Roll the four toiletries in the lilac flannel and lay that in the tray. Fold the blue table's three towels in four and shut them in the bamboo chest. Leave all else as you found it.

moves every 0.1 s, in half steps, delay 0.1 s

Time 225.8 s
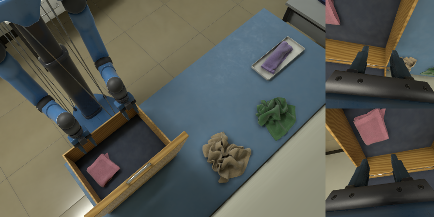C564 R389828356520595476577500564051e326815414 L440828400520595477576500564051e398815474

B515535500
B517540500
B519545501
B521550501
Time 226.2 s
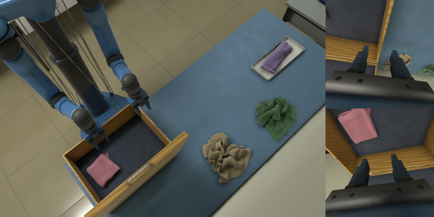C564 R407828362520595476577501564051e341815419 L458828405520595477576500565051e413815479

B523554500
B525558500
B526561500
B527563500
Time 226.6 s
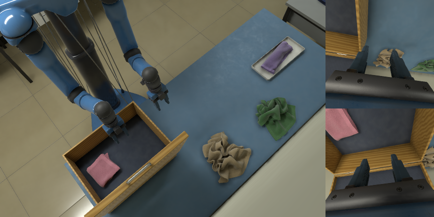C564 R432828369520595476576500564051e366815426 L483828413520595477576500565051e438815487

B528564500
B528565501
B527565501
B527564500
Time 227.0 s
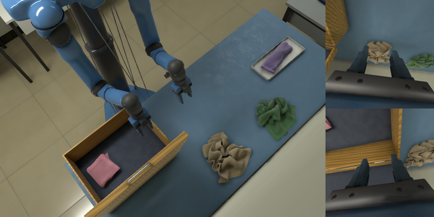C564 R462828379520595476576501565051e395815435 L514828423520595477576500565051e468815496

B526561500
B525558500
B524555500
R496500499 B522552500
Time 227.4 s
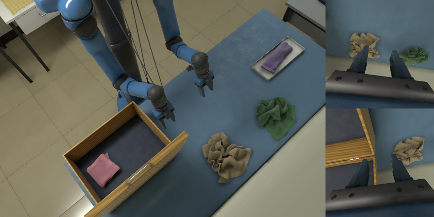C564 R490828387520595476576501565051e424815444 L542828431520595477576500565051e496815504

B520547501
B517541501
B515535500
B512529500
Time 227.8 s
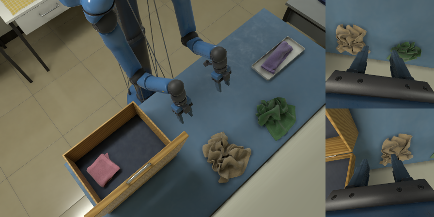C564 R512828394520595476576501565051e446815451 L563829438519595477576500565051e518815511

B510522500
B507515500
B504508500
hold
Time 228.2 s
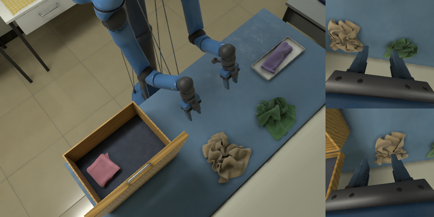C564 R521828397520595476576501565051e456815454 L572828441519595477576500565051e529815515

hold
hold
hold
hold
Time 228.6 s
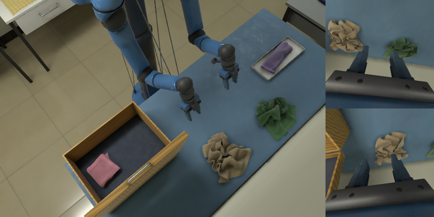C564 R520828396520595476576500565051e457815454 L571828440520595477576500565051e529815515

hold
hold
hold
hold
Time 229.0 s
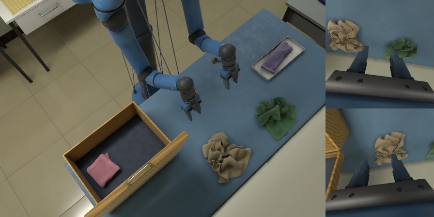C564 R521828397520595476576501565051e457815454 L572828441520595477576500565051e529815515

hold
R500504500 L500504500
R500516500e500516500 L500516500e500516500
R499530502e500532500 L499530502e500532500
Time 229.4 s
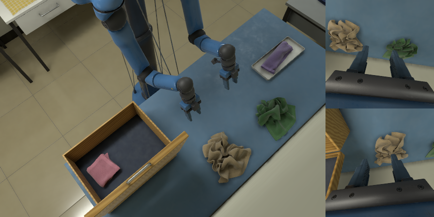C564 R520829396520595476576501565051e457815454 L572829440520595477576500565051e529815515

R500540500e500540500 L499540502e500542500
R501548498e498542501 L500548500e499542504
R500548500e497542503 L500548500e499542504
R499542502e499540502 L500542500e500540500
